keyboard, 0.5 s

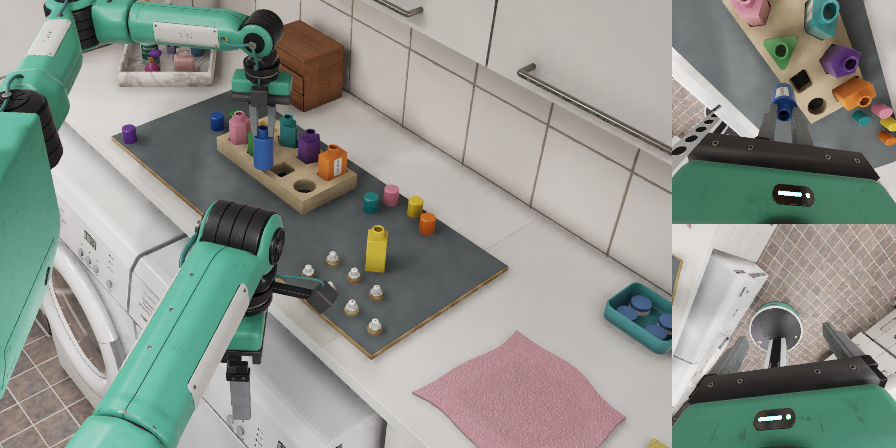R -81 795 697, 0 100 0, -3 0 -100, 110. L -115 943 1457, 0 100 0, 100 0 -8, 21. Base. Camera 1101, 2 63 78, 100 -3 0

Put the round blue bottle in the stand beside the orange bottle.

L> d73 f7 s30 x21
